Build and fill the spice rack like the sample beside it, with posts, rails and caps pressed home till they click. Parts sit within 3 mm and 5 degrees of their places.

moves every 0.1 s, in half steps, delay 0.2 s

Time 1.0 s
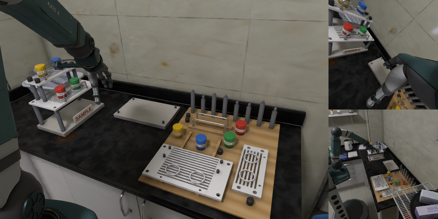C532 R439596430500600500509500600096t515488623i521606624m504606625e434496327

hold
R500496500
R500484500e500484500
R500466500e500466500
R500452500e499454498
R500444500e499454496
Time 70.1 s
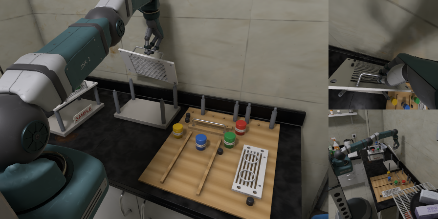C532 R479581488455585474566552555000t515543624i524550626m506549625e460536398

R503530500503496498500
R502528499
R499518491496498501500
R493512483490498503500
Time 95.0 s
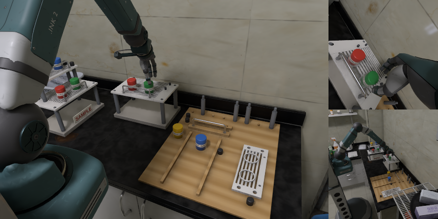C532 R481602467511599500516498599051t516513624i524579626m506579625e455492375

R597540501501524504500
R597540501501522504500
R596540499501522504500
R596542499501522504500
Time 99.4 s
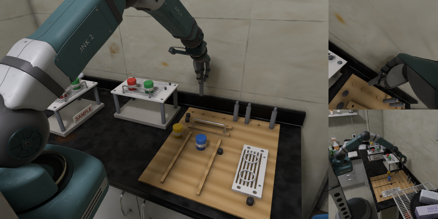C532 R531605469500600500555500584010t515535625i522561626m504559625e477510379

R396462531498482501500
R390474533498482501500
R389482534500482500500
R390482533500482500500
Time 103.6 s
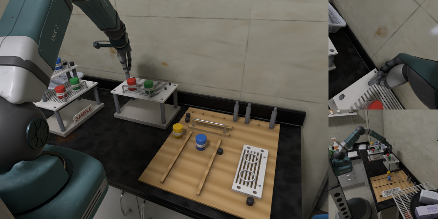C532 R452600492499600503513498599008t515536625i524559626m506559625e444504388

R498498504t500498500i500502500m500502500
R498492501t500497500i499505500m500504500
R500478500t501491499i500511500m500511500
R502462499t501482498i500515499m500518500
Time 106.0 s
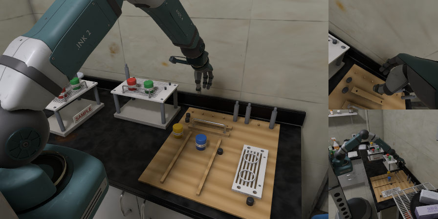C532 R536613456499600500561500579043t515518625i524576626m506576625e478505375

R605530485500514500500
R595528487502512499500
R575522490502508499500
R554514493502506499500
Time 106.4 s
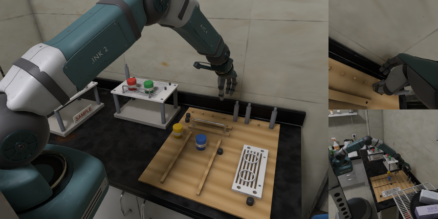C532 R558620453500600500568501573043t515518625i524576626m506576625e489518376

R529506496
hold
R502500499
R500500500500500500500
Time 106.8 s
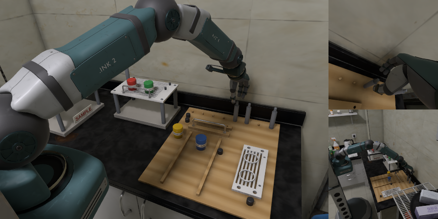C532 R567622452500600500571500570043t515518625i524576626m506576625e494527375

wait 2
R499516498t500507500i500494500m500495501
R499532498m500490501
R499540498t500507500i500494500m500495500
R498536501t500502500m500498500
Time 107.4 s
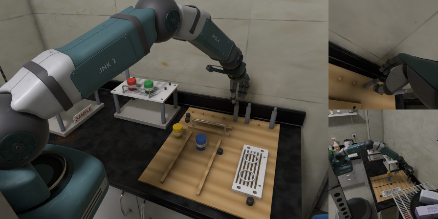C532 R567623452500600500571500570040t515519625i524574626m506575625e495527375

R498530501t500505499i500496499m500498499
R500522500t500503500i500497500m500497500
Rt500505499i499497500m500497499
R500504500t500499500i500501500m500499500
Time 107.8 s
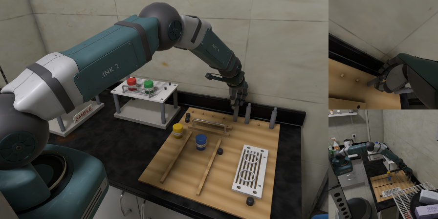C532 R567630452500600500571500570028t515525625i524569626m506569626e496532376

Rt500499500i500499500
R500500500i501500500
Rt500506500i498496500m498496500
Rm498495500
Rt500506500i498496500m498495499
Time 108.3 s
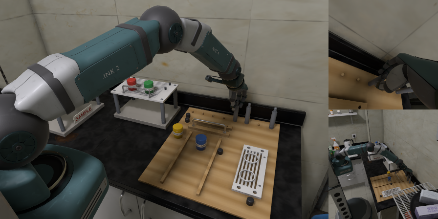C532 R567633452500600500571500570023t515528624i524566625m506566625e496533377

Rt501507500i499496500m499494499
Rt501507500i500496500m500494499
Rt500509499i500496500m500494499
Rt500513497i500494499m500493498
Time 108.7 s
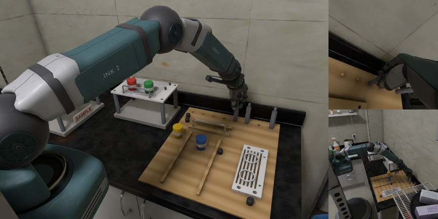C532 R567633452500600500571500570013t515533624i522562626m504561625e496533376

hold
Rt499514496m501494497
Rt498514496
hold
hold
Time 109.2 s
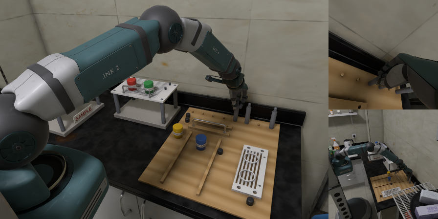C532 R567632452500600500571500570009t515536625i522561626m503559626e496533376

R500490500
R498478501
R491458504500498500500
R475444506500496500500
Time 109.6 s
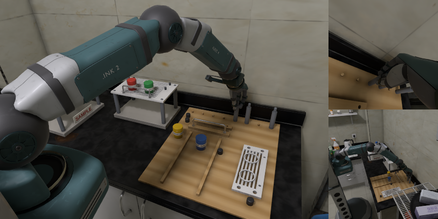C532 R567632452500600500571500570009t515536625i522561626m504560626e496533376

R448436513500492500500
R424438521500490500500
R407446526500486500500
R403452526500486500500
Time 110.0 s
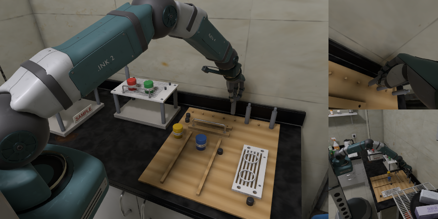C532 R562622454500600500569500572009t514536625i522561626m504560626e492523376

R401454528498484501500
R400454529498484501500
R398454527498484501500
R398454527500484500500
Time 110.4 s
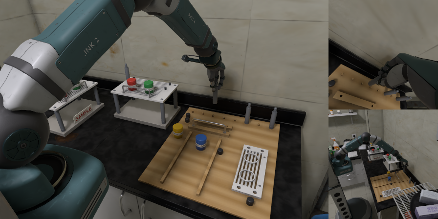C532 R543611459501600500561499579009t514536625i522561626m504560626e482510376

R400454529500484500500
R400454529501484502500
R400456529498484501500
R401456528498484501500
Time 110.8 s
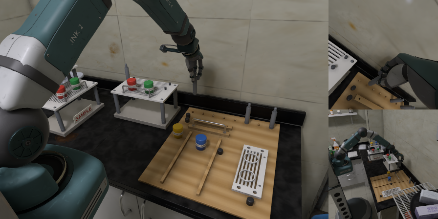C532 R525603464501600500553499585009t514536625i522561626m504560626e472500375

R412460525500486500500
R424466521500488500500
R443476514500490500500
R461484511500494500500
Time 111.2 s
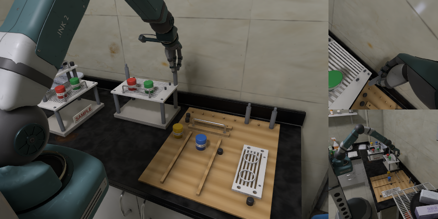C532 R503592470501600501542499591009t514536625i522561626m504560626e462493374

R480490507
hold
R498500501
R498502501500500500500
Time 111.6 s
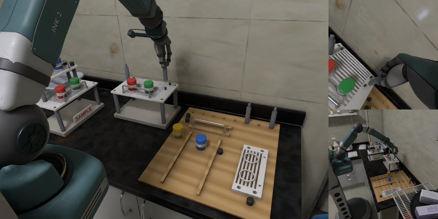C532 R494589472501600501537499593009t514536625i522561626m504560626e459491373

hold
R500500500
hold
hold
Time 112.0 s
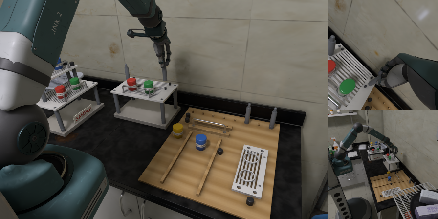C532 R494589472500600501537499593009t514536625i522561626m504560626e459491373

R500514497
R499528496503502500500
R498532494
R499528496503502500500
R499524498
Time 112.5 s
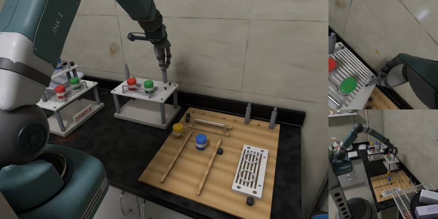C532 R494592472500600502538498593009t514536625i522561626m504560626e459492374

R500520500
R500516500
R500514500
hold
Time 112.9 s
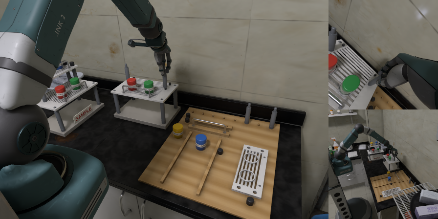C532 R494597471500600503538498592009t514536625i522561626m504560626e459494375

hold
hold
R502504499t501508498i501495499m502498499
R506510501t502518494i500490497m502493497
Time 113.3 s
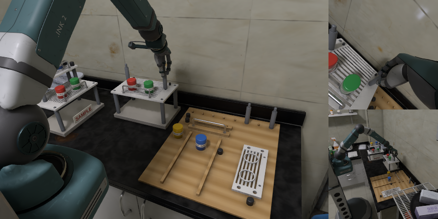C532 R494599471500600503538497592009t514536625i522561626m504560626e460495376

R504516499t504528489i499486495m501488495
R502520499t504531487i497485494m500486493
R498526497500500500500
R499532498
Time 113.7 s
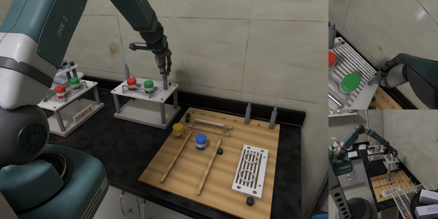C532 R494600471500600503538497592008t515537625i525560626m506561626e460495376

R499534498
hold
hold
R500516500t502516495i499493498m500493498
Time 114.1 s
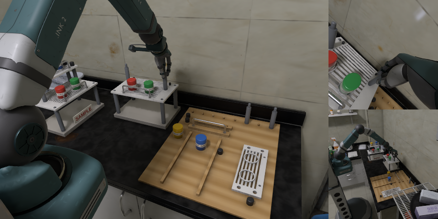C532 R494600471501600505538495592008t514537625i524559626m506561625e460496377

R501502502t500501500i500500501m500500501
R501496502t500498500i500502500m500502500
R501492502t500496499i499504499m500504499
R500478500t500488499i500509499m500510499
R502462499t500479498i499518499m500517500
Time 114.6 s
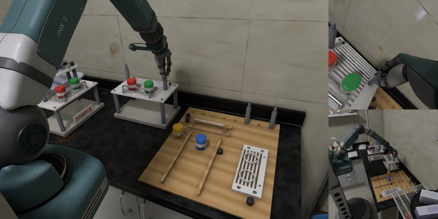C532 R494600471500600503538497592012t515535626i524561627m506562626e460495376

R512448489500502500500t500485499i500512500m500511501
R527442480500506500500t500494499i500505499m500503500
R552470462498512501500i500499500
R573506447498516501500t501501500
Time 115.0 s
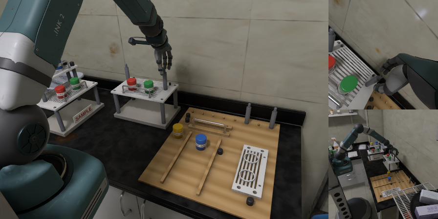C532 R495595471500600503539497592040t515520624i524574626m506575625e459492373

R586530445500518500500
R591538445499518498500
R593540451497516500500
R597540456497516500500
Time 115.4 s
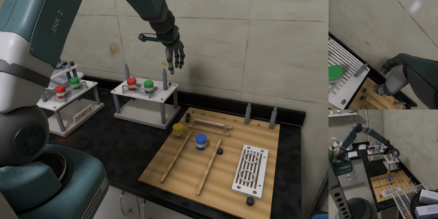C532 R508592461500600503548498588043t515518624i524576625m506576625e464490369

R600540464500518500500
R602540467500518500500
R603538472500516500500
R604538476499514498500
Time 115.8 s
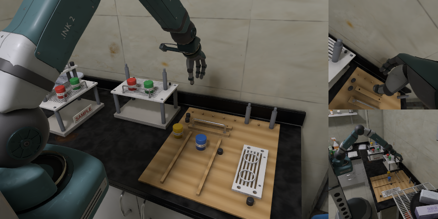C532 R528600453500600501559499581042t515518624i524575625m506576625e473495369

R604536483499514498500
R607536486500514500500
R607536491500512500500
R604536493500512500500
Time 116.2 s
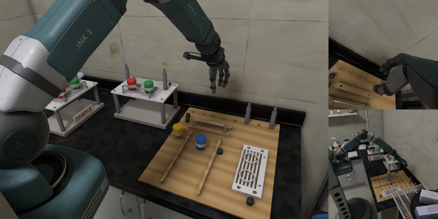C532 R546607448500600501566499575042t515518624i524575625m506576625e484505370

R595536497500510500500
R582538500500508500500
R559540499
R534536500500502497500
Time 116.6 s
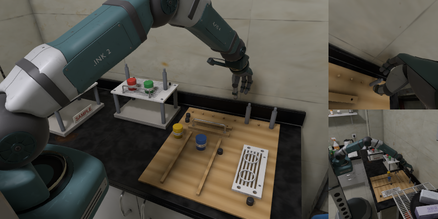C532 R570615447499600500573501568042t515518624i524575625m506575625e494520372

R514522499
hold
hold
hold
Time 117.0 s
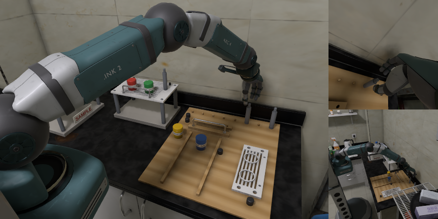C532 R578622447500600500575500566042t515518624i524575625m506575625e499532373

R500516500t500505500i500495500m500495500
R499532498t500510500
R499540498501502502500i500495500m500495500
R500536500t500503500i500495500m500495500
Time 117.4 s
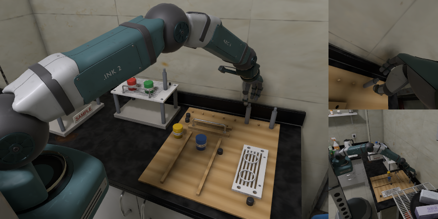C532 R578623447500600500575500566040t515519624i524574625m506574625e499533373

R500530500500500500500t500502500i500495500m500495500
R500522500t500502500i500498500m500499500
R500512500t500501500i500499500m500499500
Rt500504499i500497499m500497499
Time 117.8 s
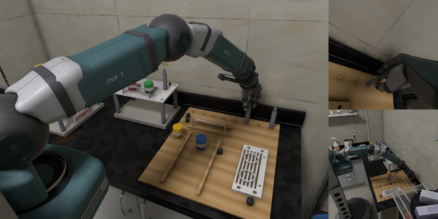C532 R578631447500600500575500566026t515526624i524567626m506567625e500538373

Rt500499500i500499500m501500500
Rt500504499i500497499m500498499
Rt500505501i498496500m498496501
Rt499505501
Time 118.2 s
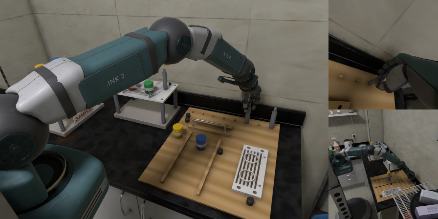C532 R578632447500600500575500566022t515529624i524565625m507566625e500539374

Rt500505501i499496500m498495500
Rt500508499i499496500m499494498
Rt500510498m500493498
Rt500512497i499496500m501493498
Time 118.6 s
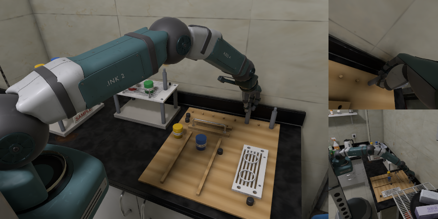C532 R578632447500600500575500566012t515533625i522561625m504560625e500539374

Rt500513497
Rt500513496i500495499
Rt499513496
R500502500t499513496
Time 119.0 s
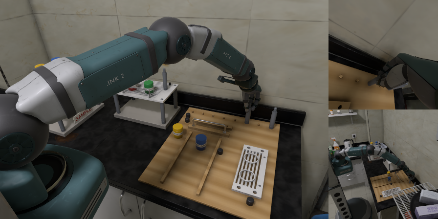C532 R578632447500600500575500566010t515535625i522562627m504559626e500539374

hold
hold
R500490500
R498476501
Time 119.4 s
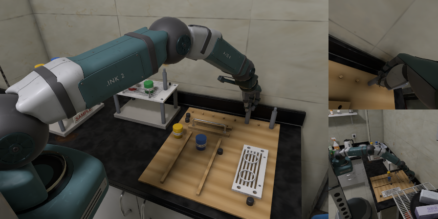C532 R578632447500600500575500566010t515536625i522561627m504559626e500539374

R494454502
R485438506500498500500
R460428520500494500500
R432430532500490500500
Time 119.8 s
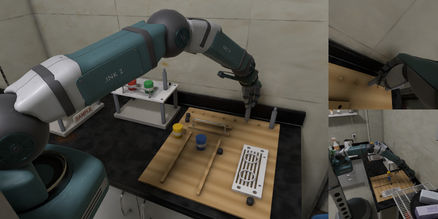C532 R577626447500600500575500566010t515536625i522561627m504559626e499535373

R411442541500486500500
R403454544500484500500
R400464546498484501500
R398466547498484501500
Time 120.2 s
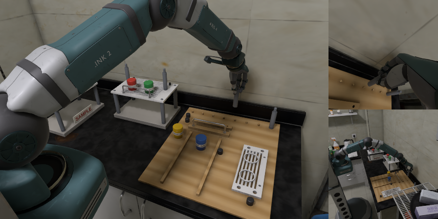C532 R563613454500600500570499572010t515536625i522561627m504559626e492520374

R397468548500482500500
R398468550500482500500
R398468550498482501500
R397468548498484501500
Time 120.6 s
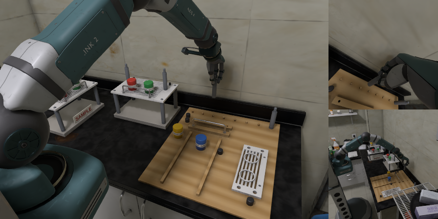C532 R542606463501600500560499580010t515536625i522561627m504559626e482511376

R397468548500484500500
R397466548500482500500
R397468548500482500500
R397468548500482500500
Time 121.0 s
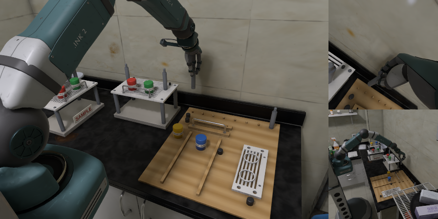C532 R524600472500600500551500586010t515536625i522561627m504559626e473505379

R395468547500482500500
R397468546500482500500
R398466547501484502500
R397466548500484503500
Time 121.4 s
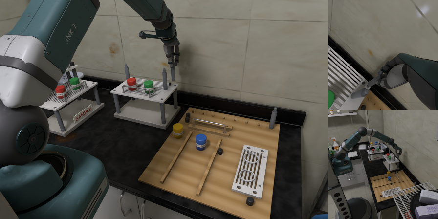C532 R501593483501600500538500593010t514536625i522561627m504559626e464502381

R397468548500482500500
R395470547500482500500
R394472548500482500500
R395480547500484500500
